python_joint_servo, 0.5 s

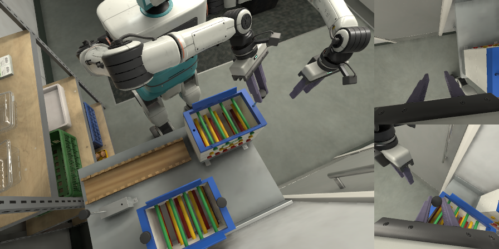R joints 125 -7 -98 92 -91 72 -96, 443 157 339, 55 17 -82, 31 -95 1, 30. L joints 112 54 -105 87 -78 93 -160, 501 339 258, 0 0 -100, -20 -98 0, 51. Torso joints 383. Base. Camera 589 -220 912, -33 18 -93, 56 82 -4
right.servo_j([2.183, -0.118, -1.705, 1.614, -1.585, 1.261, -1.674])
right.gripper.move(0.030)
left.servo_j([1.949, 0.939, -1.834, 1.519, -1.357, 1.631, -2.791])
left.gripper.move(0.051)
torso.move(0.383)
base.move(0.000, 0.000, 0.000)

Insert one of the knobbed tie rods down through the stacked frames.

right.servo_j([2.103, -0.152, -1.802, 1.673, -1.700, 1.188, -1.558])
right.gripper.move(0.000)
